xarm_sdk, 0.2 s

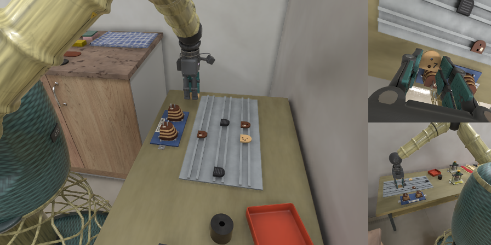R 626 240 110, 2 0 -100, -29 -96 -1, 37. Base. Camera 535 -573 591, 5 79 -61, 99 -10 -4
arm.set_servo_cartesian([625.6, 240.2, 109.6, -179.7, -1.0, -16.9])
arm.set_gripper_position(282)
base.move(0.0, 0.0, 0.0)

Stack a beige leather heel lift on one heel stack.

arm.set_servo_cartesian([583.6, 228.8, 112.5, -180.0, -0.6, -16.6])
arm.set_gripper_position(238)
base.move(-0.1, 0.0, 0.0)
